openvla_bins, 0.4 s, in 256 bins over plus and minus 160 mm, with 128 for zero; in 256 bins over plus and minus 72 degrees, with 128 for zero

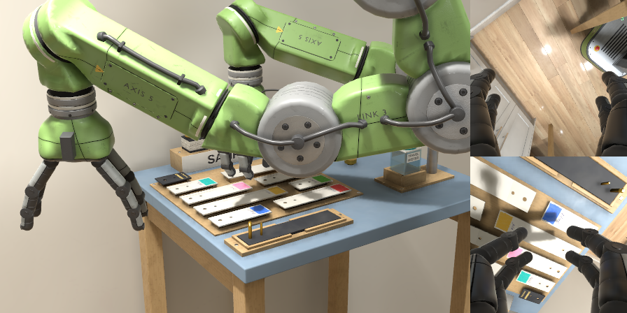R 24 15 1236, 4 94 33, -50 30 -81, 48, tips 18 -33 147, 18 30 147, -18 30 147, -18 -30 147. L -203 79 927, 1 91 41, 100 0 -2, 126, tips 18 74 147, 18 -74 147, -18 -74 147, -18 74 147. Base. Camera 1368, -3 -94 -34

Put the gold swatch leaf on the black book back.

119 136 139 126 83 113 89 128 129 128 128 132 129 128 132 129 128 124 129 128 128 128 128 128 128 255 128 128 128 128 128 128 128 128 128 128 128 128 128 128 128
